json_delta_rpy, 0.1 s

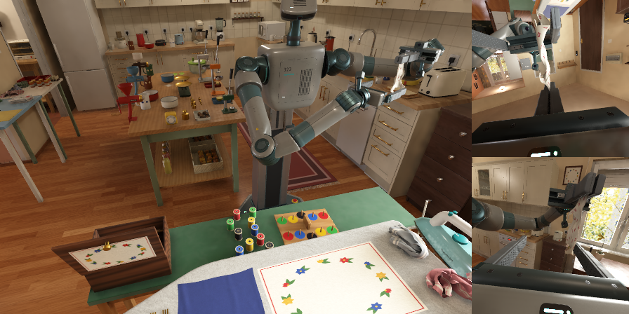R 412 250 1293, -34 94 0, 94 34 0, 124. L 470 218 1415, 35 -94 0, 94 35 0, 2. Base. Camera 1242 -607 1633, -82 21 -54, 27 96 -3

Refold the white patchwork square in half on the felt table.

{"right": {"position": {"x": 0.1, "y": 0.0, "z": 6.2}}, "left": {"position": {"x": 0.1, "y": 0.0, "z": 6.2}, "grip": 0.00}}
